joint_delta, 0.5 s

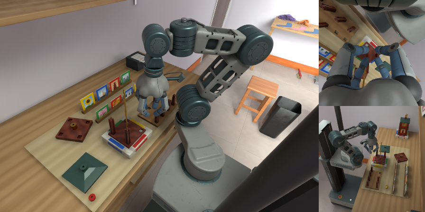R joints 37 -83 -37 132 -2 85 -46, 303 17 207, 0 1 -100, -6 100 1, 31, tips 0 -25 157, 24 0 157, 0 25 158, -25 0 157. Torso joints 575. Base. Camera 31 381 655, 40 -61 -68, -80 -60 8

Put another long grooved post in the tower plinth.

R664669612466517426151499t500500500i501500500m500500500r499500500 B500500500
